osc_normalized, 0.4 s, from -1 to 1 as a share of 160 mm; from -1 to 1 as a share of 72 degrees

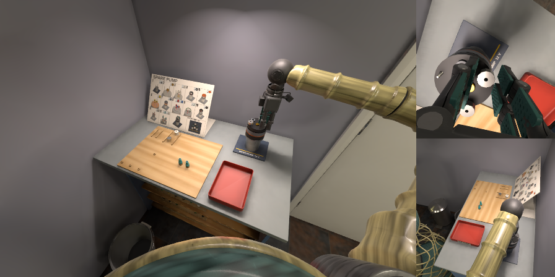R 638 -404 1076, -1 0 -100, -91 42 1, 32. Base. Head -13 43. Camera 131 -20 1520, 71 -16 -68, -23 -97 0

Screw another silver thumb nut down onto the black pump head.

[-0.002, -0.002, 0.000, 0.001, 0.000, 0.339, 0.43, 0.000, 0.000, 0.000, 0.000, 0.000]
